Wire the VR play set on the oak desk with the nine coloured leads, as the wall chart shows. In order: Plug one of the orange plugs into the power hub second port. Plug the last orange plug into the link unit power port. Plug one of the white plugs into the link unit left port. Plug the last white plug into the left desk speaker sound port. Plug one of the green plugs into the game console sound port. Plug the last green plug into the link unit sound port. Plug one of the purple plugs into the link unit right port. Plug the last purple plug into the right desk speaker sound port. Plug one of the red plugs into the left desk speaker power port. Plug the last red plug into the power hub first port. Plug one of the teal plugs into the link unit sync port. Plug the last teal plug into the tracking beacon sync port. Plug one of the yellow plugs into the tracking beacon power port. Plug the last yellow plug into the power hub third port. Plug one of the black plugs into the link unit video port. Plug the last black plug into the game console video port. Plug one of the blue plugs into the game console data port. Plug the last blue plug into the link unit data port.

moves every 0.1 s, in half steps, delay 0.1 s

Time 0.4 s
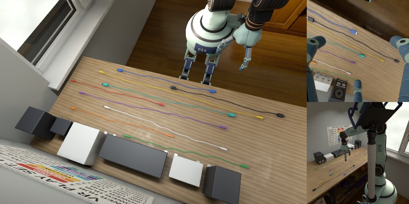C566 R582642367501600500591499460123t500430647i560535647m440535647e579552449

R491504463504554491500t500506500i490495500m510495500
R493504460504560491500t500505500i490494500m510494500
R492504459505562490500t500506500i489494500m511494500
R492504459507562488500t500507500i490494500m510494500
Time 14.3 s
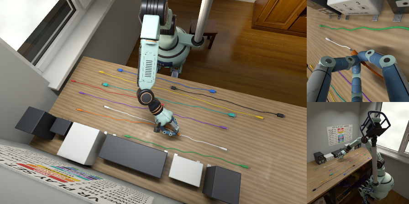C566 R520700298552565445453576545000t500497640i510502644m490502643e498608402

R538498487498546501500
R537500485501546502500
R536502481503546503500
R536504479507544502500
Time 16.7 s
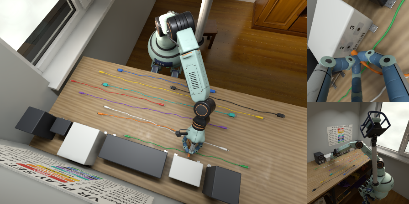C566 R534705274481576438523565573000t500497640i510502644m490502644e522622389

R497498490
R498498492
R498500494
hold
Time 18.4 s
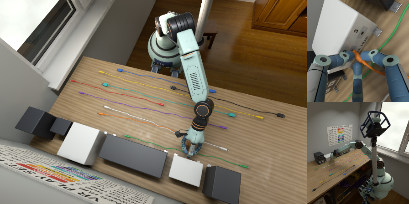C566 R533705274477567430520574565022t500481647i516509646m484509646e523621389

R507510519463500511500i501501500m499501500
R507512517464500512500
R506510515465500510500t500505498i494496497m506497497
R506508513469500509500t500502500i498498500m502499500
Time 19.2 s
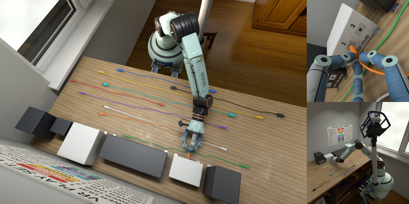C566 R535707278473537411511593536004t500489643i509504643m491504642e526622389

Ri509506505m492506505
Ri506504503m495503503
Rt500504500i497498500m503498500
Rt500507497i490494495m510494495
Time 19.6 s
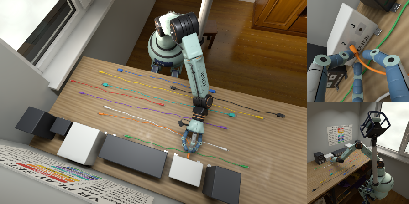C566 R535707278473537411511593535019t500483647i516509647m485509647e526622389

Rt500504500i495497499m505497499
Rt500503501i497498501m503498501
hold
Rt500504501i497498501m503498501
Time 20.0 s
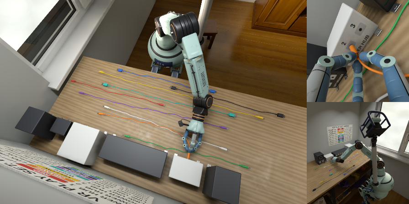C566 R535707278473537411511593535007t500489647i510506647m491505647e526622389

Rt500505500i495497500m505497500
Rt500506500i494497500m505497500
Rt500501499i493496499m506497499
R499502498m502499499
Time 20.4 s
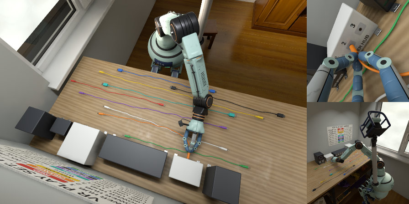C566 R535707278473537411511593536002t500492648i508505649m492504649e526622389

Rt500509496i488493493m511494493
Ri489494493
R499500496
hold
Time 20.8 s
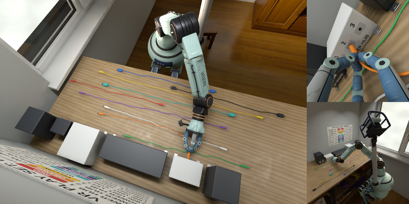C566 R535707278473537411511593536000t500494647i507504648m491505648e527622389

hold
R499496496
R496492493
R495492489
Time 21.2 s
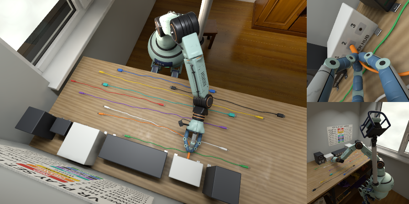C566 R535706278473537411511593536000t500495647i506505648m491505648e526622389

R492496486
R491498482
R490498480
R490498478
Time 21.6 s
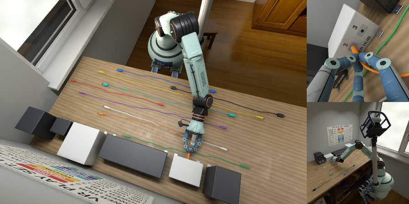C566 R535706276473537411511593536000t500495646i506506648m491506648e526622389

R493500481
hold
R491500484
Rt500506497i489491493m513490493
Ri488491492m514490492
Rt500506496
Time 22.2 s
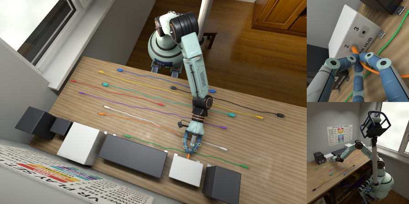C566 R534706276473538411511593536000t500496646i506506648m491507648e526622389

R495500489t500501498i493494495m509493495
R496500495t500491500i503499498m499498498
R495500497t500485501i510504499m492503499
R496498501t500485501i511505499m490504499
R499496504t500492501m491504500
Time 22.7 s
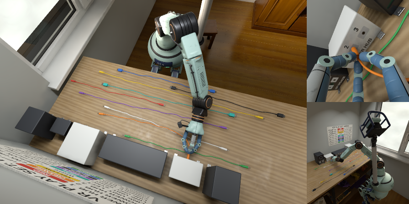C566 R534705276473537411511593536017t500483646i514508646m486508646e526622389

R503490510i504502500m496502500
R503476524502502499500
R497462540501508498500m501500500
R474454555504518493500
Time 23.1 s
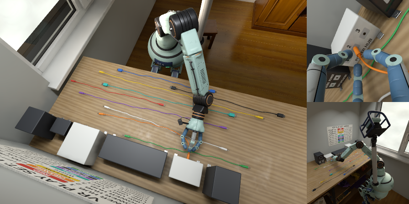C566 R534701282471538412513593536025t500480647i518510646m482510646e525617393

R447456563507530490500
R420468561509538489500
R399480554509542487500t500503499i497498500m503498500
R385490548510546485500t500507497i493496497m507496497
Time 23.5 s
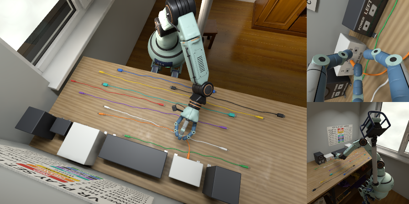C566 R518694295454546424530589535023t500481647i517510646m483510646e520607402

R381494543511546487500t500503500i497498500m502498500
R378496539511546487500t500506497i493496496m508495496
R376498540511546487500t500498502i501501502m498501502
R376498540510546485500t500504499i495497498m506497498
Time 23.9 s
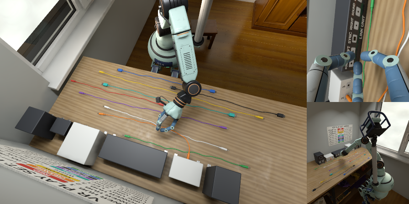C566 R491693304438556445549582528010t500486645i511507644m489506644e513604405

R378498539510546485500t500497502i504502502m497502502
R379496537511544487500m497502502
R380498539509544487500i504502502m496502502
R380498539509544487500
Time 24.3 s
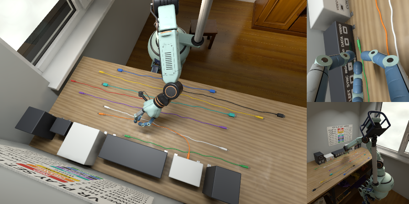C566 R465693313431566471565574514016t500484647i514508646m487508647e505604405

R379500537511544487500
R379508537511544487500
R383516536509542487500
R397530532507538488500
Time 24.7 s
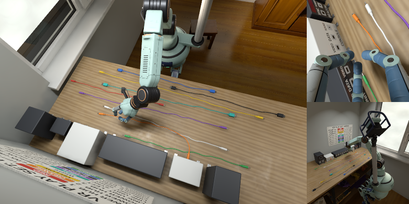C566 R439695322434575499575566496017t500484647i515508646m486508647e496610400

R417546524506530492500
R444554516505516496500
R469550509
R487532506
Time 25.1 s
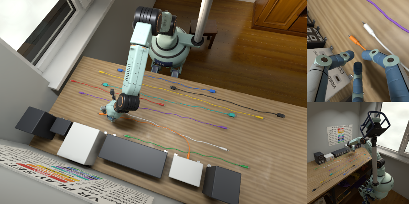C566 R426705327438578510577563488017t500484647i515508646m486508647e488618394

hold
hold
hold
hold
R488500501
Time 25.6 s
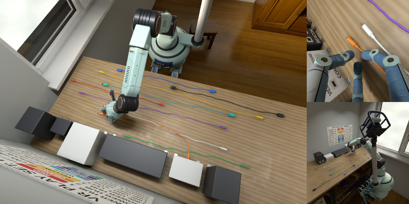C566 R425707327438578510577563488017t500484647i515508646m486508647e488618394

R474502505
R465506508500498500500
R463510509
R466514506498498499500
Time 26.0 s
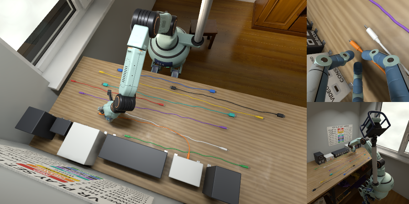C566 R420707328438578510577563489017t500484647i515508646m486508647e485619394

R470518504
R478520504500498500500
R488520503
R494518502
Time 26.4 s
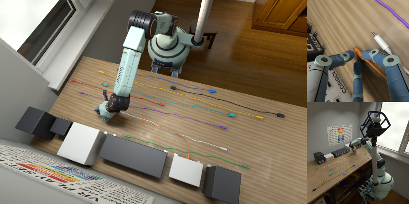C566 R414711329438578509577563489017t500484647i515508646m486508647e483621393

R498514501
R500508500
hold
Ri500502501m499503501
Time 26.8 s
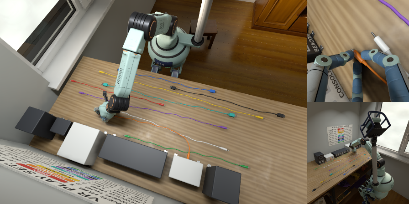C566 R414713329438578508577563489015t500484647i515506646m487506646e483621393

Ri500503501
Rt500501500m500502501
Rt500504498i496500498m505499498
Rt500510496i489496495m511495495
Rt500517491i479490487m521489487
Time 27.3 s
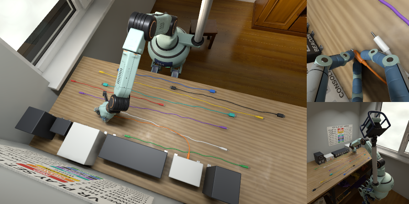C566 R414714329438578508577563489011t500486646i513506645m488505645e483622393

Rt500523485i470485477m529485476
Rt500522485i469484474m531485473
Rt500519487i470486475m530486474
R500500500t500517488
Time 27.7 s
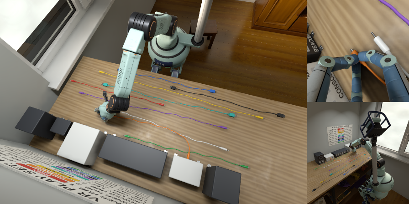C566 R414713329438578508577563489001t500495641i510503644m491502644e483622393

R500496500
R500494500
R500492500
R500488500
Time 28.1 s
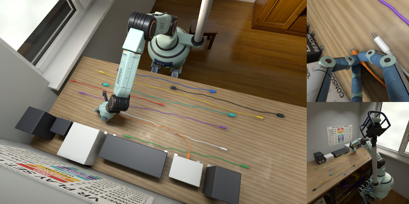C566 R414713329438578508577563490000t500496641i510503644m490501644e483621393

R500482500
R500478500
R500478500
R500478500
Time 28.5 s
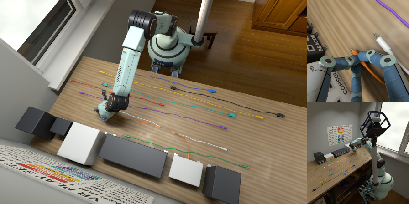C566 R414709329438578508577563489000t500496641i510503644m490501644e483619394

R500478500
R500486500
hold
hold
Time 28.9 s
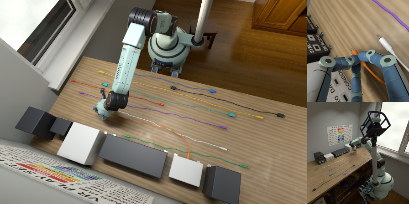C566 R414705329438578508577563489000t500496641i510503644m490501644e484618395

hold
hold
R504474499500498500500
R512448497500492500500
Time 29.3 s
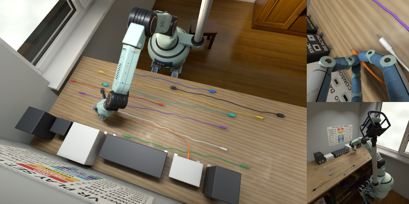C566 R414703329438578508577563490000t500496641i510503644m490501644e484617396

R533432491498480501500
R556430484498468501500
R579440479501460502500
R597452474501458502500
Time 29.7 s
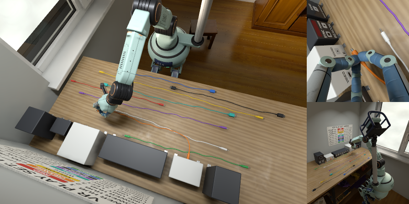C566 R425689326437577494577563506000t500496641i510503644m490501644e491607405

R606464470498456501500
R610476468498454501500
R610484470500454500500
R611490468500454500500
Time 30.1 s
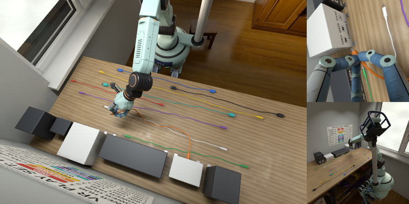C566 R449683318441576473570565531000t500496641i510503644m490501644e499599413

R611498468499456498500
R610504468499456498500
R610508468500454500500
R609516467498454501500
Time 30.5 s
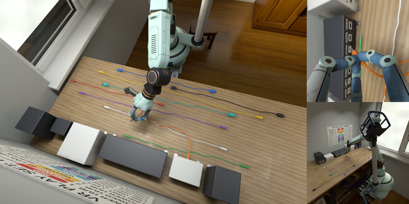C566 R473683311453576455555565553000t500496641i510503644m490501644e504597416

R607526465498454499500
R604534464499454498500
R594544458500454500500
R581554450498456501500
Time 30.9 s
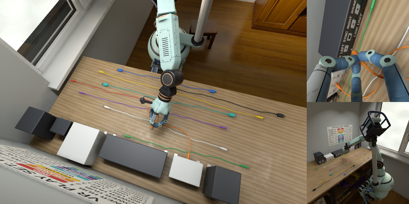C566 R496690302470576442534565568000t500496641i510502644m490501644e507598413

R557560444498462499500
R531560443499470498500
R509552452499484498500
R497542461
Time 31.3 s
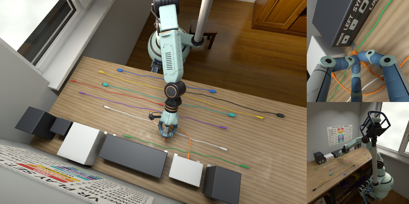C566 R505702291484576437519565573000t500496641i510502644m490501644e508606402

R495522476
R496506493
hold
hold
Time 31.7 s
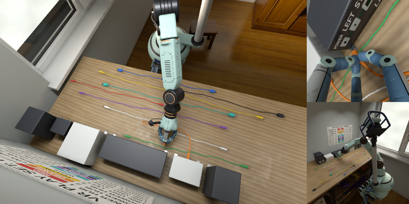C566 R505705288484576436519566573000t500496641i510502644m490501644e508609399

hold
hold
hold
hold
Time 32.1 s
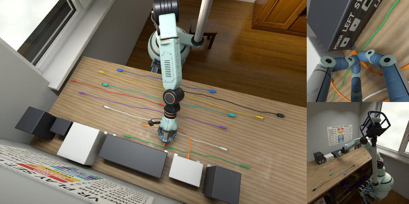C566 R505705288484575436519566573000t500496641i510502643m490501644e508609399

hold
R497502490
R494502481
R493502477
